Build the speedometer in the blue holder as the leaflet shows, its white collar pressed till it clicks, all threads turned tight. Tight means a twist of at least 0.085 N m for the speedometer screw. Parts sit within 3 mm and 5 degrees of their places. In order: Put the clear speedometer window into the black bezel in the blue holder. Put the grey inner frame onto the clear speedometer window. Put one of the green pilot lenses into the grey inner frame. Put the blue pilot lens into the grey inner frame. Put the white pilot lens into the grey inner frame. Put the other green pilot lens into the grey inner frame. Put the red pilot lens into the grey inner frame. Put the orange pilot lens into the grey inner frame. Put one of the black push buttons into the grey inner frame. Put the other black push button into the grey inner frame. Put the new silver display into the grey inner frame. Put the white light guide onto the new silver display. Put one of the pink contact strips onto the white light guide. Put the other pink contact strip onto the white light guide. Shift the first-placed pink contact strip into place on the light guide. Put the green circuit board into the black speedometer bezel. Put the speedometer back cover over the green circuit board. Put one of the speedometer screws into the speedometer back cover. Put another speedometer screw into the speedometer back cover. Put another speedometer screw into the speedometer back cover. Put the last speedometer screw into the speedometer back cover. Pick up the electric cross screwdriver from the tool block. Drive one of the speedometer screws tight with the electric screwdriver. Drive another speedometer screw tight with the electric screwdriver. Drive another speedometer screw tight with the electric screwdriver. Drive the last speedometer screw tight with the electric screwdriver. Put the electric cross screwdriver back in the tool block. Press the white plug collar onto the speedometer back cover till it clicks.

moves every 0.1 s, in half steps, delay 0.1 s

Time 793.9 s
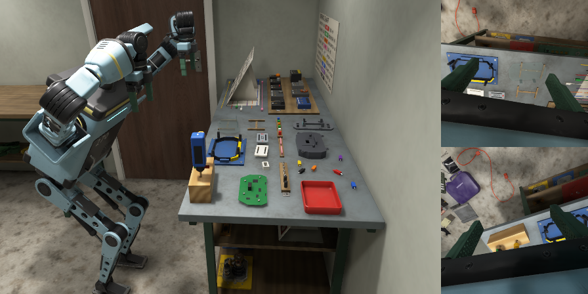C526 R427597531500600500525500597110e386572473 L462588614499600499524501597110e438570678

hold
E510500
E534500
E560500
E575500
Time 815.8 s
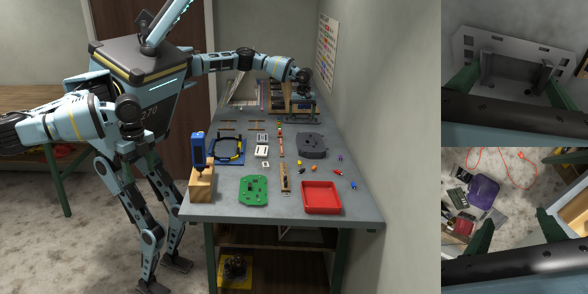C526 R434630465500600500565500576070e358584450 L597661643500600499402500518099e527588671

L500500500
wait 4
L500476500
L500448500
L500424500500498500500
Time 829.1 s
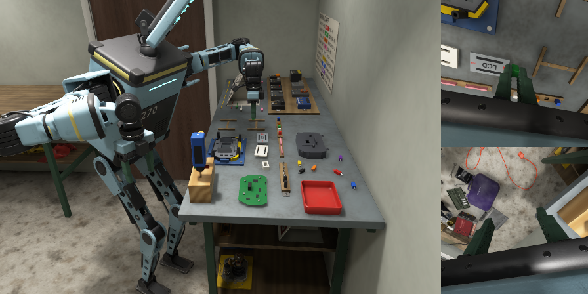C526 R434630465500600500565500576070e358585450 L530640600500600501511499599011e523577677

L422504432e528484426
L424508432
L428518438498500500500
L448534454
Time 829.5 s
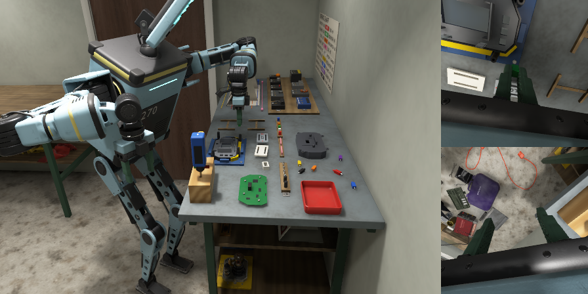C526 R434630464500600500565500576070e358585450 L513641585499600501511499599011e529573661

L472550474
L488552490500500500500
L498544498e504516488
L500524500
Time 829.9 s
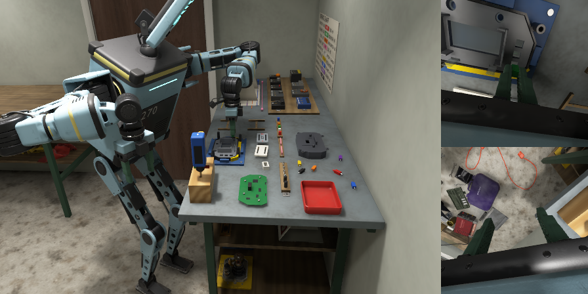C526 R434630465500600500565500576070e358585450 L507651580500600501511499599011e532577651

L500508500
hold
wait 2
L504500502
L508502502
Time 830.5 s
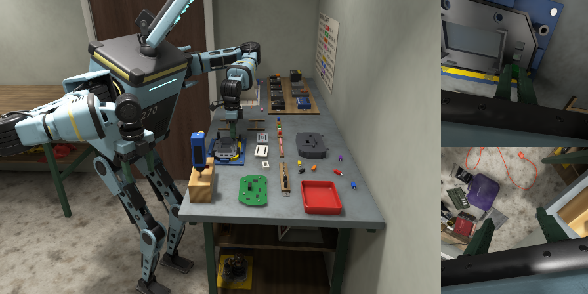C526 R434630465500600500565500576070e358585450 L507653580500600501511500599011e532578650

L506506502
L502510502
L500510500
L500510500
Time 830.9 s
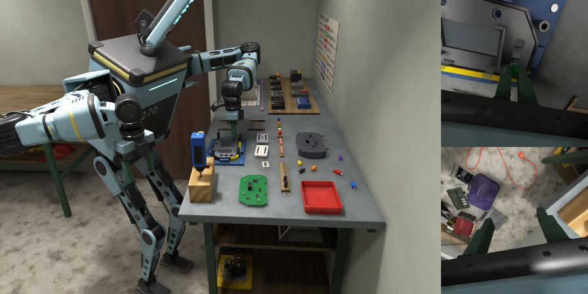C526 R434630465500600500565500576070e358585450 L508655580500600501511500599011e532579651

L500514500
L500512500
L500506500
hold
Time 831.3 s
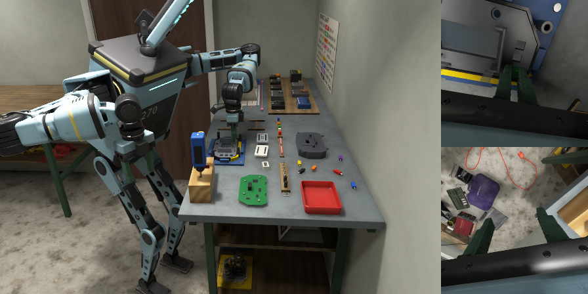C526 R434630465500600500565500576070e358585450 L508657580500600501511499599011e533580650

hold
L500500500
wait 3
L500500500500500500510
L500500500500500500507
hold
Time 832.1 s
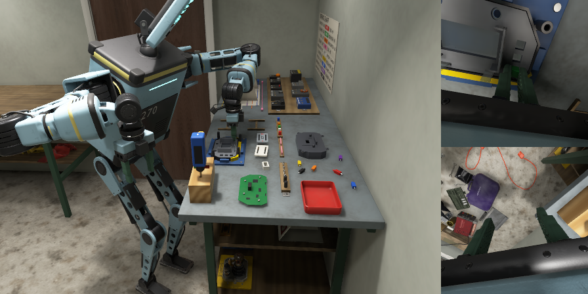C526 R434630465500600500565500576070e358585450 L508657580500600501511499599021e533580650

hold
L500492500
L500472500
L504454504
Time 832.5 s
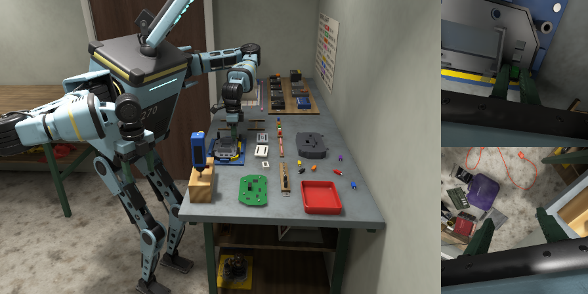C526 R434630465500600500565500576070e358585450 L508656580500600501511499599018e533580650

L512448514
L528452530
L550466552
L566482566500500502506e473498588
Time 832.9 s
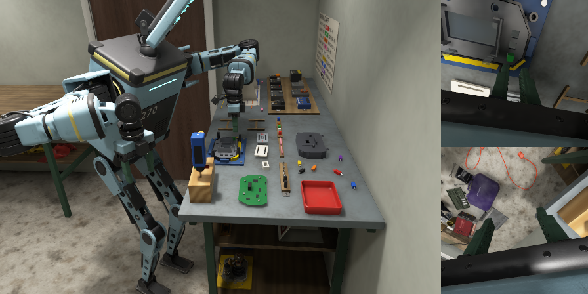C526 R434630464500600500565500576070e358585450 L513645585500600500511500599018e530576661

L572492572
L574496574
L574498574
L572502574
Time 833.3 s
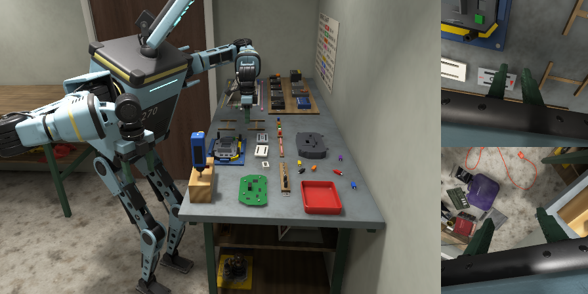C526 R434630465500600500565500576070e358585450 L528643601499600500511500599024e522579679

L572502574e468508552
L572500572
L574498572
L572502574
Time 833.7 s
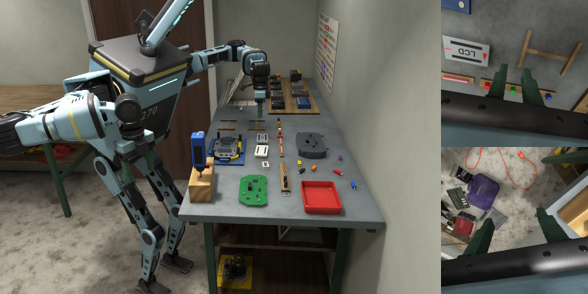C526 R434630465500600500565500576070e358585450 L542643615499600500512501599024e517580687

L572502574500500500500
L572506570
L570512568
L560518560
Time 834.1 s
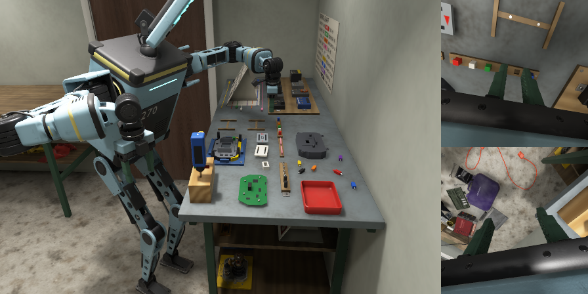C526 R434630465500600500565500576070e358585450 L558644631499600499512501599024e513583693

L540526540
L520526520
L506516506
Le502490500
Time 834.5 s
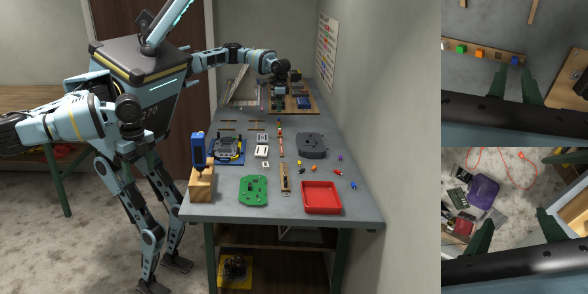C526 R434630465500600500565500576070e358585450 L567649640499600500512501599024e512584693

hold
hold
hold
L500522500500500502500
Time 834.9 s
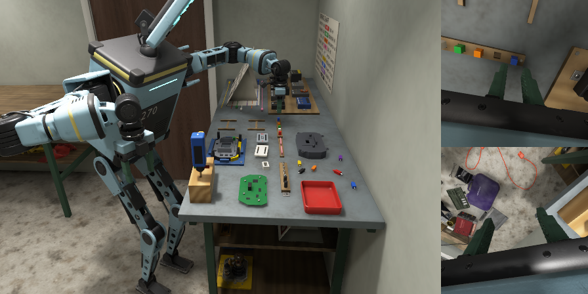C526 R434630464500600500565500576070e358585450 L567649640499600500512500599024e512583693

L500544500
L500550500
L500542500
L500524500
